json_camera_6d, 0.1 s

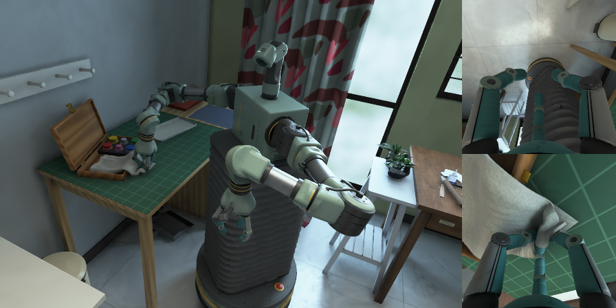R -396 59 1404, -21 84 51, 98 20 8, 6, tips 0 -11 142, 7 8 142, -9 7 143. L 11 220 890, -9 86 51, -99 -5 -9, 48, tips 0 32 146, 28 -16 147, -28 -16 147. Base. Camera 817, 8 -86 -51
{"right": {"position": [-0.396, 0.059, 1.404], "rotation": [0.036, -0.513, 0.858, 0.978, 0.195, 0.075], "gripper": 0.006, "thumb": [0.000, -0.011, 0.142], "index": [0.007, 0.008, 0.142], "middle": [-0.009, 0.007, 0.143]}, "left": {"position": [0.011, 0.220, 0.890], "rotation": [0.054, 0.515, -0.855, -0.995, -0.046, -0.091], "gripper": 0.048, "thumb": [0.000, 0.032, 0.146], "index": [0.028, -0.016, 0.147], "middle": [-0.028, -0.016, 0.147]}, "base": [0.000, 0.000, 0.000]}

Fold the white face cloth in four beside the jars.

{"right": {"position": [-0.402, 0.061, 1.406], "rotation": [0.037, -0.513, 0.858, 0.977, 0.197, 0.076], "gripper": 0.011, "thumb": [0.000, 0.007, 0.132], "index": [-0.015, -0.008, 0.124], "middle": [0.015, -0.008, 0.124]}, "left": {"position": [0.011, 0.220, 0.890], "rotation": [0.054, 0.515, -0.855, -0.995, -0.046, -0.090], "gripper": 0.048, "thumb": [0.000, 0.032, 0.146], "index": [0.028, -0.016, 0.147], "middle": [-0.028, -0.016, 0.147]}, "base": [0.000, 0.000, 0.000]}
